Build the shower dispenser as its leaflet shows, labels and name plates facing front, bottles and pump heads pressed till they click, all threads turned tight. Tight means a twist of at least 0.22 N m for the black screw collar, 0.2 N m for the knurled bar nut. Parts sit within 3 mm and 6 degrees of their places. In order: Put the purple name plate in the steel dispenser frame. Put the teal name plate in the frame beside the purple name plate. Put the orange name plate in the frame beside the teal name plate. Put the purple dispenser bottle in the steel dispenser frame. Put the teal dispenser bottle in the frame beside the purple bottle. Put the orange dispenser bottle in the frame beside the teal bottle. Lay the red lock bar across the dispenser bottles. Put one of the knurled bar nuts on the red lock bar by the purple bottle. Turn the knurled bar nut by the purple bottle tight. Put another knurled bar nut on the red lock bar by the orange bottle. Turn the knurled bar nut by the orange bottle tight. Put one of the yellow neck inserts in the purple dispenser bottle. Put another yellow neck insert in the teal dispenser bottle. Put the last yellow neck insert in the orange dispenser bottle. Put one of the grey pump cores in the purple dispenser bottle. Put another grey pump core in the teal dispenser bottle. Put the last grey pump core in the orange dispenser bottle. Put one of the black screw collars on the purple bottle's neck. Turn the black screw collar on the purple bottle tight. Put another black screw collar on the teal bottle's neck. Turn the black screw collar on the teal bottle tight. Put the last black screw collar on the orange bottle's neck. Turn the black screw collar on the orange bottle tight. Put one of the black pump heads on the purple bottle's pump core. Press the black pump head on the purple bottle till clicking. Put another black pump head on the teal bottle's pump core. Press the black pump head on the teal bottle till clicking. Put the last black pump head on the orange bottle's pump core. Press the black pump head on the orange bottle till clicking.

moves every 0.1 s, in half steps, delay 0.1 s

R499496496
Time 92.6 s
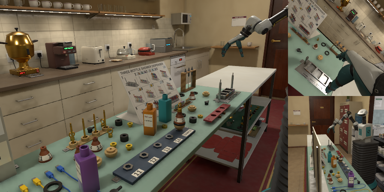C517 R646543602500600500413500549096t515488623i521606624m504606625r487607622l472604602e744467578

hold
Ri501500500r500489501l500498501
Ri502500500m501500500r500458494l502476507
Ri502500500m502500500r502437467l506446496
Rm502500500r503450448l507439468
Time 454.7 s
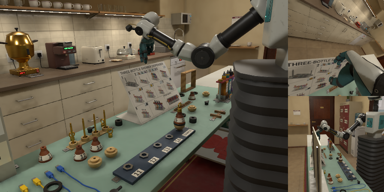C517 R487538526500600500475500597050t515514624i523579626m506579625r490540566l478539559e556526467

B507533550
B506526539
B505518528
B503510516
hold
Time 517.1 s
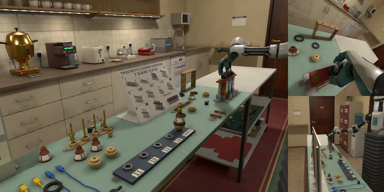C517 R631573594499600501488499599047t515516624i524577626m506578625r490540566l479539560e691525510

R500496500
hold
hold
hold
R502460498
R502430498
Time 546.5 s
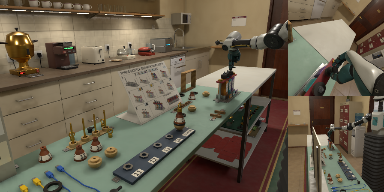C517 R652564619500600500547500588020t515528625i524562626m506564625r490541561l478540555e665511519

hold
hold
Rt501502499i500499499m500499499
Rt500499500i500499500m500499500
Rt500498500i500502500m500502500
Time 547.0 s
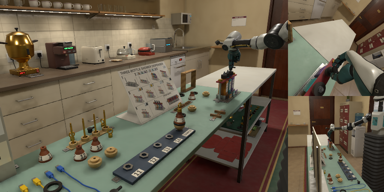C517 R652564619500600500547500589022t515527625i524563626m506564625r490541561l478540555e665511519

Rt500496500i500504500m500505500
Rt500493500i500510500m500508500r500500501l500500501
Rt500496500i500508500m500506500r500500502l500500502
Rt500499500i500504500m500503500r500499503l501499503
Rr500499503
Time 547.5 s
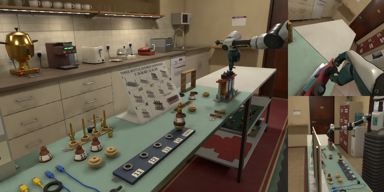C517 R652564619500600500547500589035t515521625i524572626m506571625r490541563l478539557e665511519

R503492495r500500502l500500502
R503486495t500501500l500500501
R501480496500492500500r500500501l500500501
R500478498500476500500
R500482502500466500500
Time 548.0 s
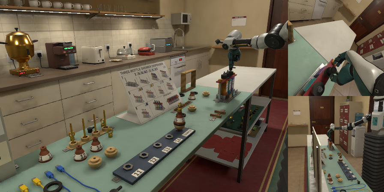C517 R651562620500600500537500593034t515523625i524572626m506571625r490540566l479539560e669512519

R503488506500464500500
R501492504500466500500
R501494504500466500500
R499494504500466502500
R501494504500466502500
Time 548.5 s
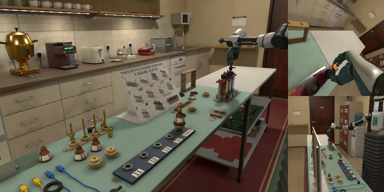C517 R651561622501600499511501599034t515523625i524572626m506571625r490540566l479539560e676511520

R501494504502466502500
R501496504502466500500
R501496506500474500500
R499498506500486500500
R499498504
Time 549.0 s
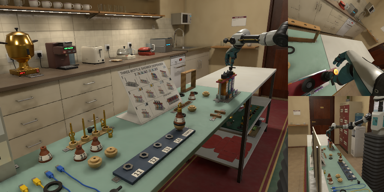C517 R651561625500600500487500599034t515523625i524572626m506571625r490540566l479539560e676508522

R498498498
R501494496500500500500
hold
hold
hold
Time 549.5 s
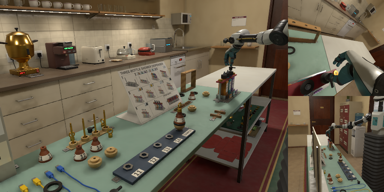C517 R651561625500600500487500599034t515523625i524572626m506571625r490540566l479539560e674507522

hold
R501494492
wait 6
R501500492
R501506492
R501512492
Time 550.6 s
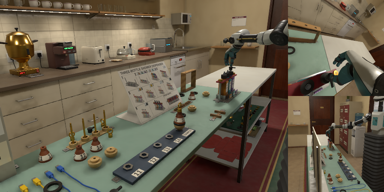C517 R651561625500600500487500599034t515523625i524572626m506571625r490540566l479539560e674507522

R501520492
R501524494
R501528494
hold
Ri500499499
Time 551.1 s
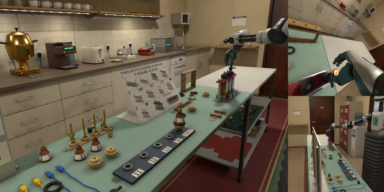C517 R651562625500600500487500599034t515523624i524572626m506571625r490540566l479539560e670505523

hold
hold
hold
R499506494t499498500i500501500
R499482494
R497446496t498497501
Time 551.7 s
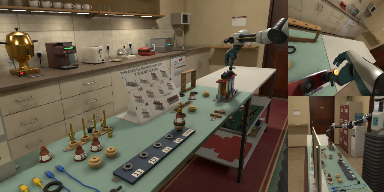C517 R651561625500600499487501599034t515522624i524571625m506571625r490540566l479539560e673507522

R499408494t499498500
R500394490
R502398489t501500500
R501416492
R501434496
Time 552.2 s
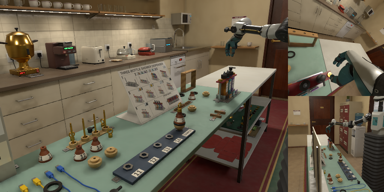C517 R651539624500600500487500599035t515521624i524571625m506571625r490540566l479539560e682503524

R501464496
hold
R499496494
hold
hold
hold
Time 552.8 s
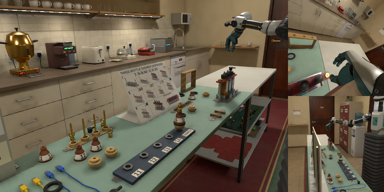C517 R651536625500600500487500599035t515521624i524571625m506571625r490540566l479539560e682501525

hold
R499498496
hold
hold
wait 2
B503501504
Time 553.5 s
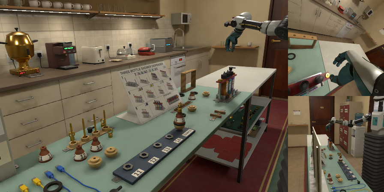C517 R651536625500600500487500599035t515521624i524571625m506571625r490540566l479539560e682501525

B509504512
B516507522
R491498495 B523511532
B529514540
B534517548
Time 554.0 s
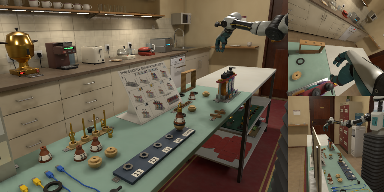C517 R622536623500600500478500598035t515521624i524571625m506571625r490540566l479539560e660501526

B538519555
B542521561
B546523565
B548524568
B550526572
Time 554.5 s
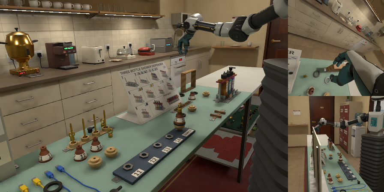C517 R550536606500600500458500591035t515521624i524571625m506571625r490540566l479539560e610501520

B551527574
B550526572
B549525571
B547524568
B544523563
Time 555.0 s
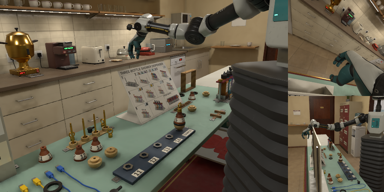C517 R473536566501600500436501577035t515521624i524571625m506571625r490540566l479539560e554501498

B541521558
B536518551
B531515544
B525512536
B519509527
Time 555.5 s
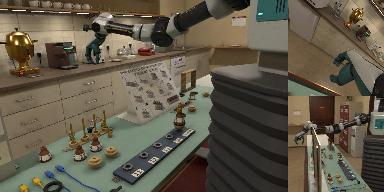C517 R428536527501600500423500564035t515521624i524571625m506571625r490540566l479539560e519501476

B513506518
B506502509
hold
hold
hold
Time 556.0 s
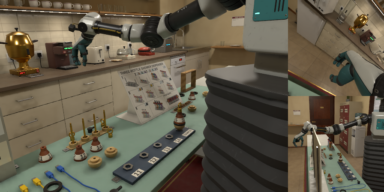C517 R421536520500600500421500561035t515521624i524571625m506571625r490540566l479539560e513501471

hold
hold
hold
hold
hold
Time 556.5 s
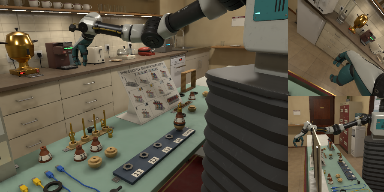C517 R420536520500600500421500561035t515521624i524571625m506571625r490540566l479539560e512501470

R508512487500498500500
R512528472500494500500
R517550457498490498500
R520562450498486498500
R521574440496482499500
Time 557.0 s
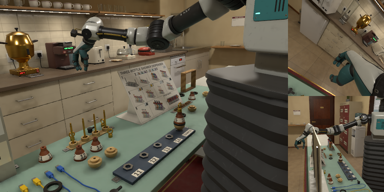C517 R423546513501600499417501556035t515521624i524571625m506571625r490540566l479539560e520505475

R522580436496480499500
R524584433496478499500
R524586433496478499500
R522584434496478499500
R521586432495476497500
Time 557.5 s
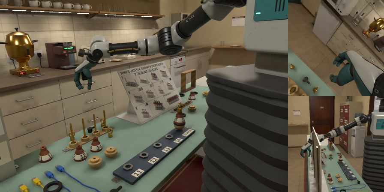C517 R428567497503600497409504540035t515521624i524571625m506571625r490540566l479539560e529513476

R520584436495476497500
R518586438495478497500
R516590449498480498500
R512588460498482498500
R508578474498486498500
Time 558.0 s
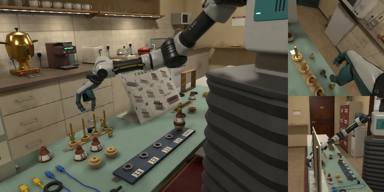C517 R432592483507600494403508521035t515521624i524571625m506571625r490540566l479539560e531525468

R506568485498488498500
R503552493500492500500
R501538496
R502518498500498500500
hold
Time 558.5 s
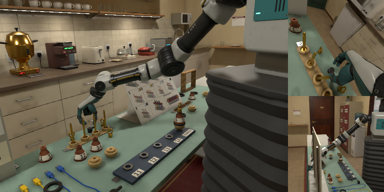C517 R432603482508600494402509516035t515521624i524571625m506571625r490540566l479539560e527529460

hold
hold
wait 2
R500496500
hold
hold
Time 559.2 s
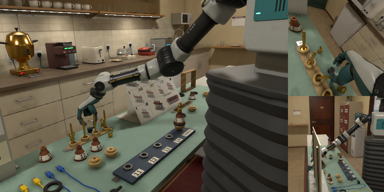C517 R432603482508600494402509516035t515521624i524571625m506571625r490540566l479539560e526529459

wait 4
R503508495
R503522495
R503526495500502500500
R502520498
R502510498
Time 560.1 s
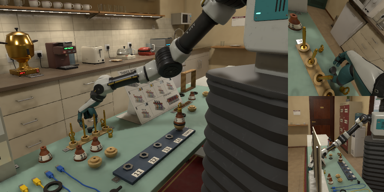C517 R432608482508599494402509517035t515521624i524571625m506571625r490540566l479539560e524530456

R502502498
hold
hold
hold
Rt500505500i500496500m500495500
hold
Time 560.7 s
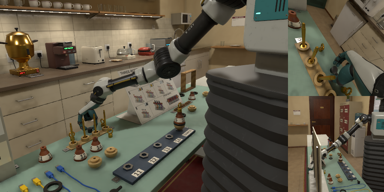C517 R432609482508600494402509517033t515522625i524571625m506570625r490540566l479539560e523530455

Rt500505500i500496500m500495500
Rt500505500i500496500m500495500
Rt500505500i500496500m500495500
Rt500505500i500496500m500495500
Rt500499499i500496500m500500499
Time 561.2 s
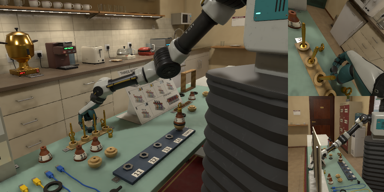C517 R432609482508600494402509517021t516528625i524564625m506564626r490540566l479539560e523530455

Rt500502499i500501500m500498499
Rt500507498i499499499m500496498l500500499
Rt501512497i499498499m500494498r500500497l501500498
R502484498t500512497i499496499m500494498l501500497
R502464498r500500497
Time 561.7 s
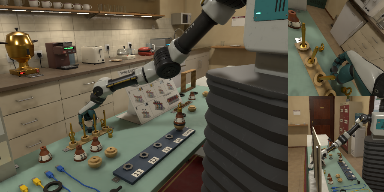C517 R432609482508600494402509517019t516529624i523564625m506564625r490540564l479539558e523530455

R504438499i500495499r500500497l501500497
R504418499t500510498m500493498
R501402504500504500500r500500497l500500498
R498392511500508500500i499496499r500500497l500500498
R496388523500510500500
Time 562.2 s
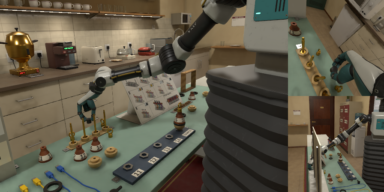C517 R432592483507600494402508519019t515529624i524563625m507563626r491540560l479539554e531524468

R492390536500512500500t501511497r499501497l500501498
R489394544500512498500
R486396551500512498500
R485398555500512500500r500501499l500501499
R485400555500512500500
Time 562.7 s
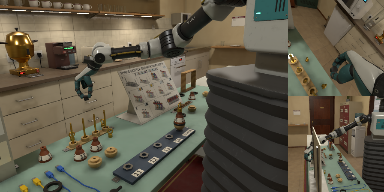C517 R429566493507600494404509528019t516529624i524563625m507563626r490541557l479540552e529509478

R487398557500512500500
R487400555500512500500r500502499l500501499
R488406553500510500500
R489416546500508500500
R490428538500508500500
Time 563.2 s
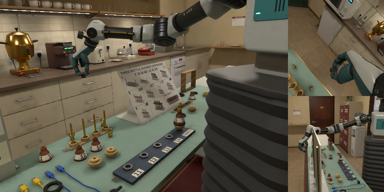C517 R424540509506600492408509538019t516529624i524563625m507563626r490543556l478542551e520500477

R493440530502506500500
R497458519
hold
hold
hold
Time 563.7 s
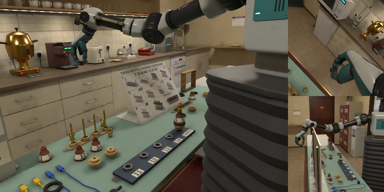C517 R422532513506600492409509540019t516529624i524564625m507563626r490543556l478542551e514497473

hold
hold
R507496495
hold
hold
hold
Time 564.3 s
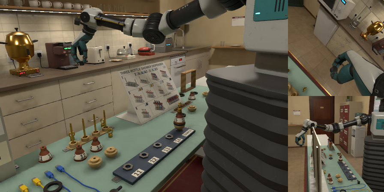C517 R423532513506600493409509540019t516529624i524564625m507563626r490543556l478542551e514497474

hold
B500499495
B499498487
B497496477
B496495468
B495493459
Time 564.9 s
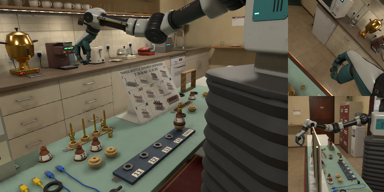C517 R429532521506600493411509544019t516529624i524564625m507563626r490543556l478542551e521497480

B494492450
B493490442
B493489435
B492488430
B491488425
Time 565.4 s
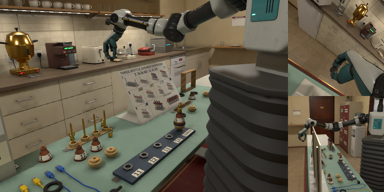C517 R464532556504600491422509561019t516529624i524564625m507563626r490543556l478542551e547497497

B491487421
B490487416
B490487416
B490486414
B490486416
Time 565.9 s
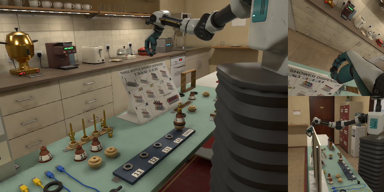C517 R532532593501600490445509583019t516529624i524564625m507563626r490543556l478542551e588497510

B490487417
B491488421
B491488424
B492488429
B492489435
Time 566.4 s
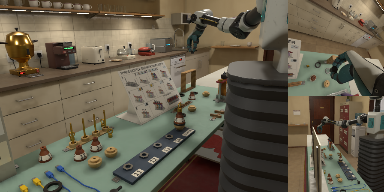C517 R593532606499600490469509595019t516529624i524564625m507563626r490543556l478542551e629497511

B493491442
B494492450
B496493458
Rt500510498m499493497 B497494467
B497496476
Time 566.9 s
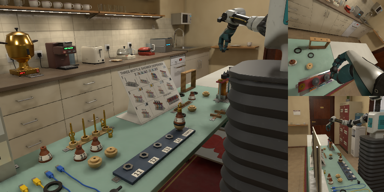C517 R638532605497600491487509599019t516529624i524564625m507563626r490543556l478542551e654497506

B498498486
hold
hold
hold
hold
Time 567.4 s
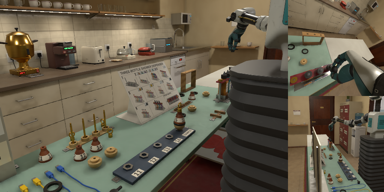C517 R646532604497600491490509599019t516529625i524563625m506563625r490543556l478542551e657497505

hold
hold
hold
hold
R491516497500506500500
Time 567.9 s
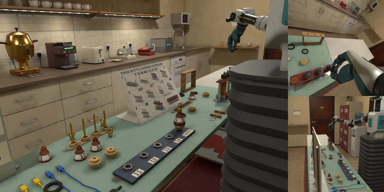C517 R646532605497600491490509599019t516529625i524563625m506563625r490543556l478542551e657497505

R484538501500512500500
R478564502500520500500
R480576503502524500500
R486582500500526500500
R492574499500522500500t499511497m500494498
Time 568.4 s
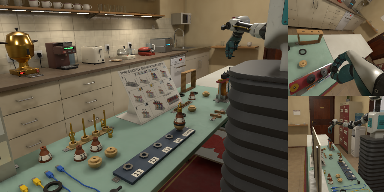C517 R642548606495600491506509599019t516529625i524563625m506563625r490543556l478542551e649505505

R495556497500516500500
R499540494502510500500
R501520494
hold
hold
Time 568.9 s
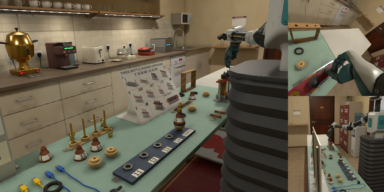C517 R642558606494600492514509599019t515529625i524563625m506563626r490543556l478542551e645508504

hold
hold
hold
R501494494
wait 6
R499504492
R499512492
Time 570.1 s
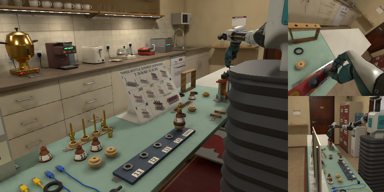C517 R642558606494600492514509599019t515529625i524563625m506563626r490543556l478542551e645508504

R499516492
R499512494
R499508494
R499504494
R499502494t501510498
